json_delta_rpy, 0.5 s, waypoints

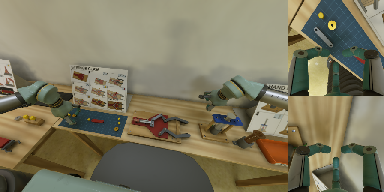R 572 -322 120, 44 -8 -89, 80 -42 43, 29, tips 0 -22 133, 19 11 132, -19 11 133. L 352 499 66, 8 3 -100, 96 -28 7, 36, tips 0 26 132, 22 -13 133, -23 -13 133. Base. Camera 105 15 582, 70 12 -71, 17 -98 0

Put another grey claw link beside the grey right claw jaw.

{"right": {"position": {"x": -0.2, "y": -0.1, "z": 0.1}, "grip": 0.21, "thumb": {"thumb_x": 0.0, "thumb_y": -0.6, "thumb_z": -0.8}, "index": {"index_x": 0.1, "index_y": 0.1, "index_z": -0.1}, "middle": {"middle_x": 0.5, "middle_y": 0.3, "middle_z": -0.3}}, "left": {"position": {"x": -9.2, "y": 39.4, "z": -17.4}, "rotation": {"roll": -1.4, "pitch": 4.4, "yaw": 9.8}, "thumb": {"thumb_x": 0.0, "thumb_y": 0.1, "thumb_z": 0.5}, "index": {"index_x": 0.3, "index_y": -0.1, "index_z": 0.1}, "middle": {"middle_x": 0.3, "middle_y": -0.4, "middle_z": 0.1}}}
